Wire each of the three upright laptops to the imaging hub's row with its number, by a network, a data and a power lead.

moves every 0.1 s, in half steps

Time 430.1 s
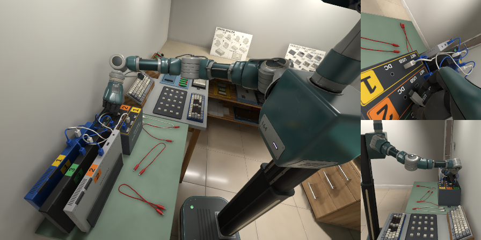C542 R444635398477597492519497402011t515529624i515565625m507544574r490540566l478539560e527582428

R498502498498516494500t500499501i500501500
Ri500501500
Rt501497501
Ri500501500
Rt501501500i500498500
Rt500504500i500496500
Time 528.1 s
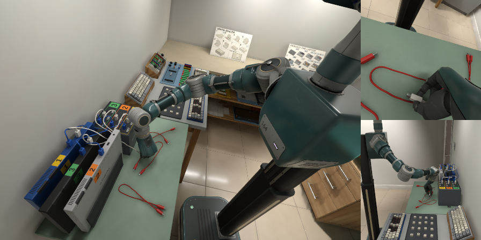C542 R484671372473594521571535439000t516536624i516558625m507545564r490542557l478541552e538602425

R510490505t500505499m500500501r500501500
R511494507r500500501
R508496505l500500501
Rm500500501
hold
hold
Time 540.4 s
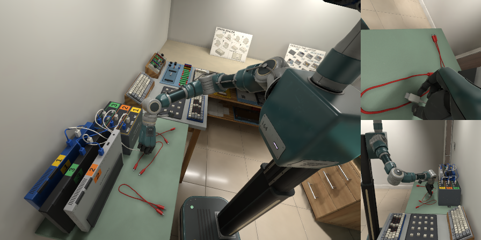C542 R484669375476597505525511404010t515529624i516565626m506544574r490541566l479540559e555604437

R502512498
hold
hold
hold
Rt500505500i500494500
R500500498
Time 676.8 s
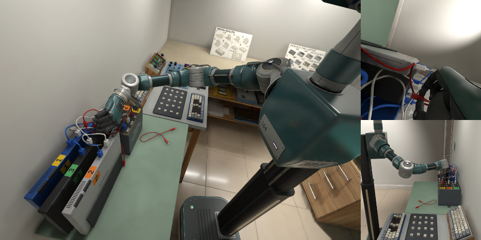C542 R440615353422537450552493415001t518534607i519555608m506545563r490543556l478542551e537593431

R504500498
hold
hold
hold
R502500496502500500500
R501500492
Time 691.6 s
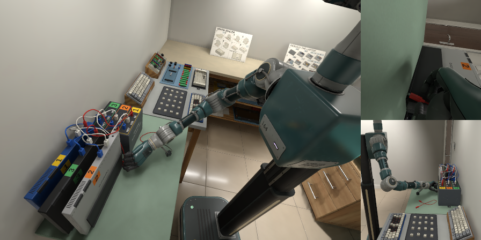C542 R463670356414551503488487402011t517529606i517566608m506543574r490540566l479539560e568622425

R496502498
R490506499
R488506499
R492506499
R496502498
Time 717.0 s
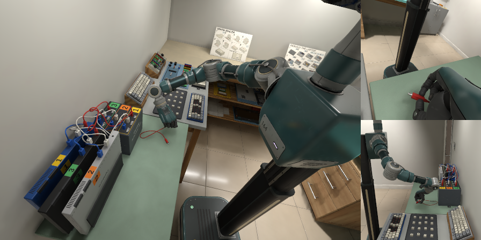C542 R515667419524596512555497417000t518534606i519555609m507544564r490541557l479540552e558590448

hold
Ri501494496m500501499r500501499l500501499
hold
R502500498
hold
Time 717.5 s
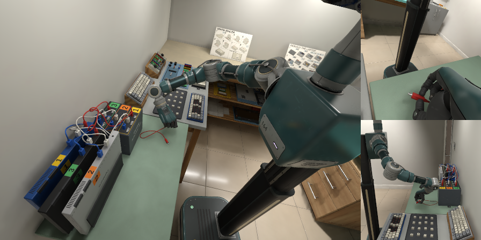C542 R515667419524596512555497417001t518534606i519555608m507545562r490542556l478541551e558590448

hold
hold
R500466496495502510500t501506497r499501499
R494436495490504521500
R490418495488504525500i501493496
R485420493486506527500t501507496
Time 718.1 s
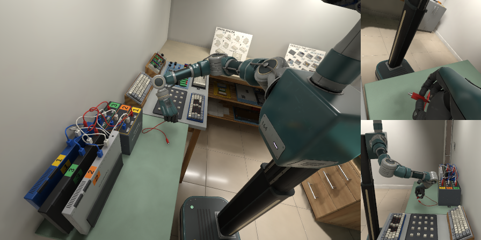C542 R513657418513599507554499416001t518534606i519555608m507545562r490543556l478542550e564583453

R479422492486508527500t501508496i502492495e532446527
R473424492484508527500i502491495e530446524
R463424491484510529500t501509496
R455426492482512532500t501509495i501490494
R449430492483514534500
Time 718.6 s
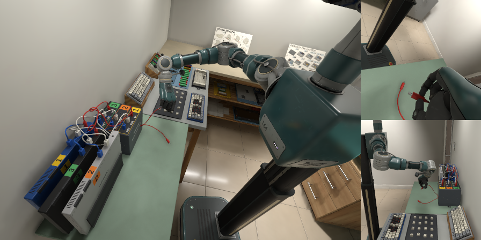C542 R502635416483598491546500411001t518534606i519555608m507545562r490543556l478542550e571571459

R443434493483516534500t501508496i501492495
R437442491485516533500t501507497i502493496
R435450491485514533500t500506497i501494496
R431458494487512535500t500505498i501494497
R431466494487512535500
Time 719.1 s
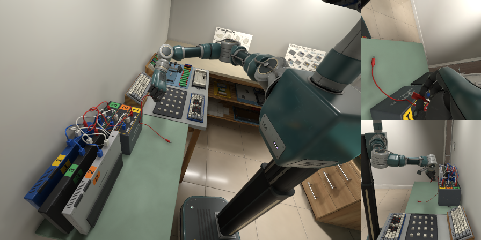C542 R483621414453587483534500406001t518534606i519555608m507545562r490543556l478542550e573567460

R431474492489512533500
R431482490491512533500t501506497
R431490486491512533500i501493496
R432494483492512531500t501507496
R436500481494514529500t501508496i502491495
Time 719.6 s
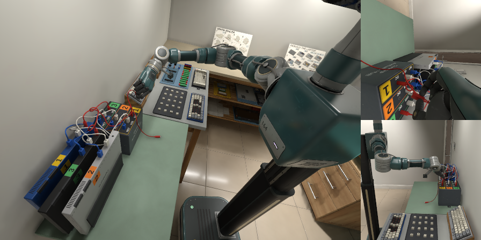C542 R463617411429568483523500403001t518534606i519555608m507545562r490543556l478542550e569574458

R440504479496512528500t501509495e481534486
R446510478496510524500t501510495i502490494e479532484
R452514478495508518500t501511494i502489493
R462518477493506513500t501509496i501491495
R472522480495504508500t501505498i501494497
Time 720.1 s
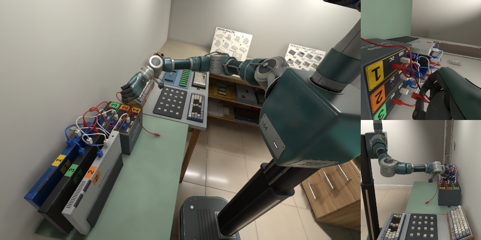C542 R450620406418555486516498401001t518534606i519555608m507545562r490543556l478542550e563583453

R480524482495502506500i501495497
R487526483494500504500
R493528483494500502500t499506497i501493496
R497526484496500502500i501493497
R499516490
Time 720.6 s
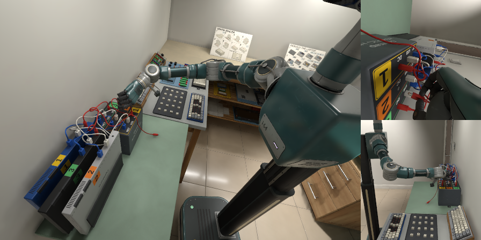C542 R446627402416551484516494401001t517534606i519555609m507545562r490543556l478542550e561590449

hold
hold
hold
R500508494
R499516490
R499520490
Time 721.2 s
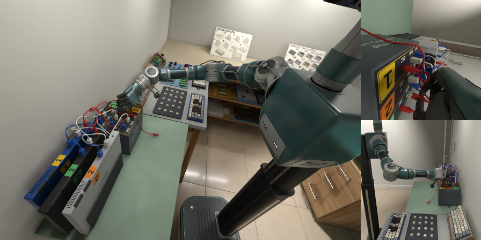C542 R446629401416551484516494401001t517534606i519555609m507545562r490543556l478542550e560592447

R500516494
R502510496
hold
R502500498
hold
hold
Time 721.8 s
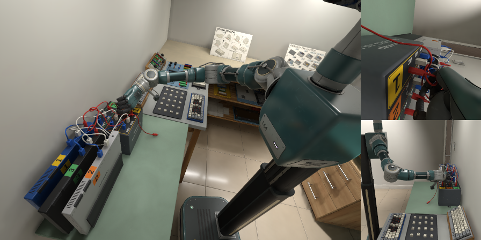C542 R445632401416551484516494401001t517534606i519555609m507545562r490543556l478542550e560594446

hold
Rt501506497
hold
hold
R504500496
R504502496
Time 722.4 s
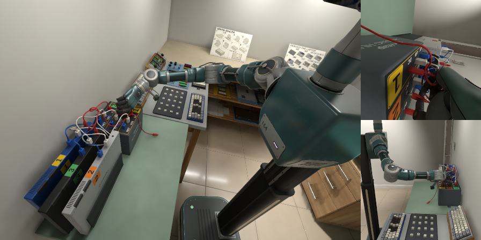C542 R446632401416551484516494401001t518534606i519555609m507545562r490543556l478542550e560594446

R504504498
R502504498
R502504498
R504504498
R504504498t502507497i502492495
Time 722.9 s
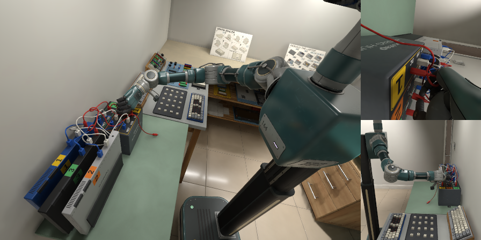C542 R446633401416551484516494401001t517534606i519555609m507545562r490543556l478542550e560595446

Rt502508496i502491494
Rt502509496i502490494
Rt502511495i502489493
R506502498498500498500t502512494i502488492
R508502497498500494500e496492504
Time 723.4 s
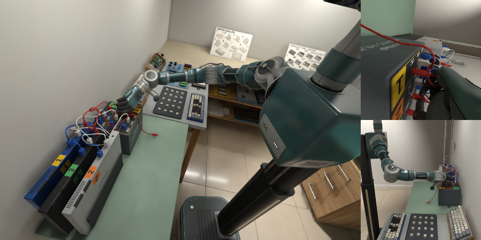C542 R446633401416552483516494401001t517534606i519555608m507545562r490543556l478542550e560595446

R510504499497500490500
R510504501497500490500t502512494
R510504501497500488500
R512506501495500488500
R510506501495502490500
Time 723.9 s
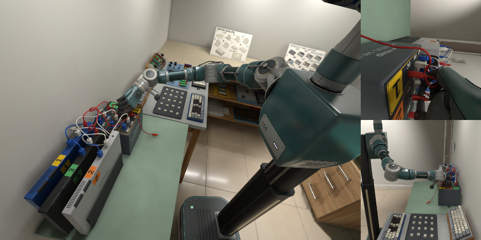C542 R447634401421558481515489402001t515534607i521555609m507545562r490543556l478542550e559592447

R510508499495502490500
R506508500498500494500
R504510500
R504510500
hold
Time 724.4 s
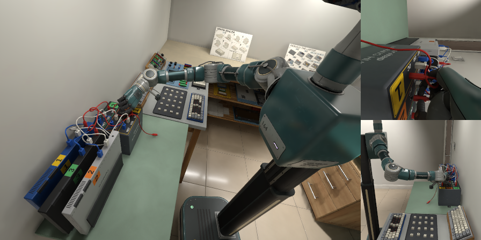C542 R448635401423560480514486402001t515534607i521555609m507545562r490543556l478542550e558593447

R504508500
hold
hold
hold
hold
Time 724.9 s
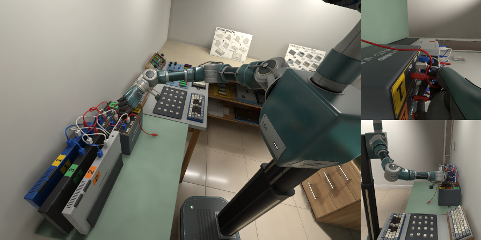C542 R448635401423560480514486402001t515534607i521555609m507545562r490543556l478542550e558593447

hold
hold
hold
hold
hold
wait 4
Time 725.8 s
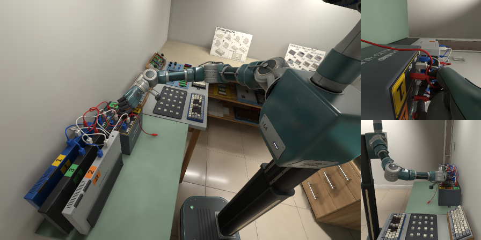C542 R448635401423561480514486402001t515534607i521555609m507545562r490543556l478542550e558593446

hold
hold
hold
hold
hold
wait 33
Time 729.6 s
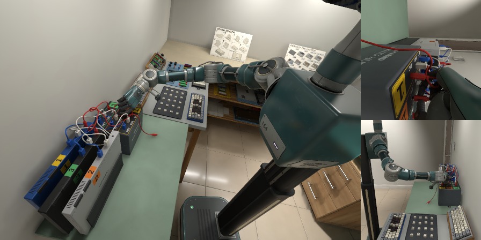C542 R448635401423561480514486402001t515534607i521555609m507545562r490543556l478542550e558593446

hold
hold
hold
hold
hold
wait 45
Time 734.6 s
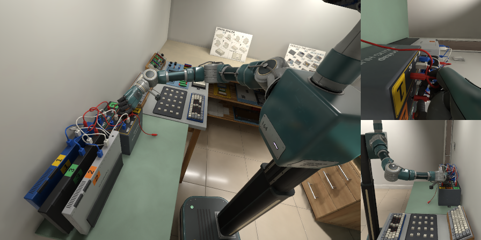C542 R448635401423561480514486402001t515534607i521555609m507545562r490543556l478542550e558593446

hold
hold
hold
hold
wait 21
R504504500496500496500t504515492i500485491m500500501l500500501
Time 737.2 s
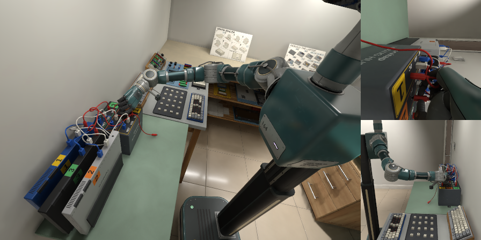C542 R448635401423561480514485402001t515534607i521555609m507545562r490543556l478542550e558593446

R504506500494500495500t505522486i502479484r500500501
R504508500t506524484i503477482
R504510498t506525483i505476481
R504514498r500500499
R502518496500500498500
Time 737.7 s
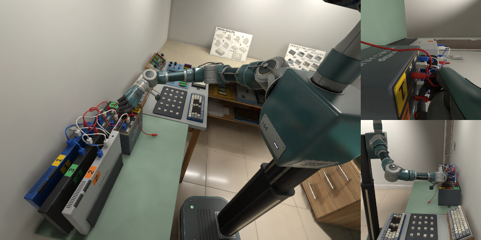C542 R448636402424561478513482403000t514535606i518555609m507545563r490543556l478542551e558594446

R502520498
R504522498
R506524498
R508526497
hold
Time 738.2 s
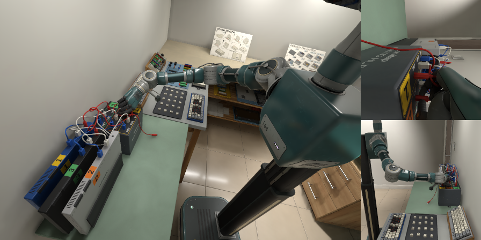C542 R448637401424561478513482403000t513536606i518556610m507545563r490543556l478542551e558595445

R506518496
R506516496
hold
R504516498
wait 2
R504510496t508523485i506476481l501500499
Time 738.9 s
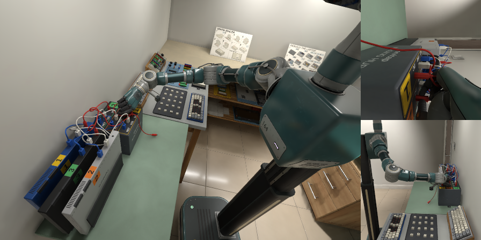C542 R448637401424562478513482403000t513536606i518556610m507545563r490543556l478542551e558595445

R504506496t507520488i505478484m500500499
R504502496t507519489i505479485
R504496496t507518490i505480486
R504494496t506517490i504481487
R504492496t506517491i504482488
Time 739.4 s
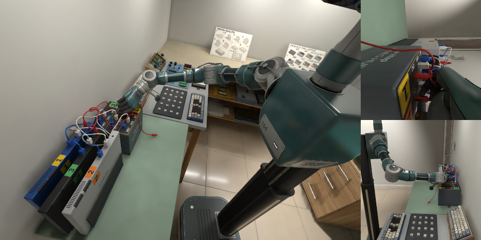C542 R448637401425562478513482402000t514535607i518555610m507545562r490543556l478542550e558594446

Ri504483488
Rt505517490
Rt505517490
hold
Ri504484489
R504494498t505517491
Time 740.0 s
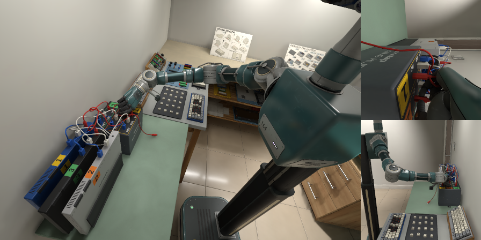C542 R448637401425562478513482402001t514534607i519554610m507545562r490543556l478542550e558594446

Rm500500501
R504496498t504512493i502490492m500499503r500499502l500499501
R504500500t503505497i500500496m500498507r500499504l501498505
Rt502499499i498507498m499500508r500498508l501497506
R506500500t502498500i496508499m499501507r500499505l501499507
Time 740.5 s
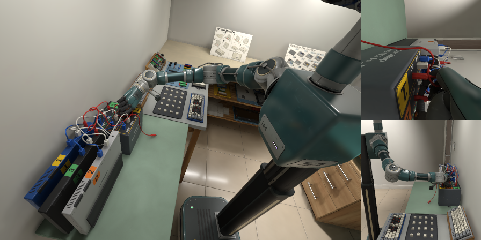C542 R448637401424562478513482403001t516534606i520557608m507543569r490541560l479539555e558594446

R512492501t502497500i498507500m500500506r500500503l500500504
R518480503i499502500r500500503l500500503
R524464504r500500502
R525450506r500500502e520464526
R523436512t499501500
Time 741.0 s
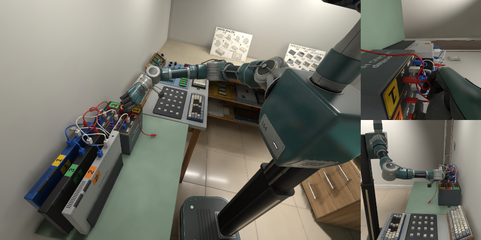C542 R452630402425562478513482402007t518531606i518562608m507543575r490541565l479539560e562589450

R521430516
R515452511
hold
R502498498
hold
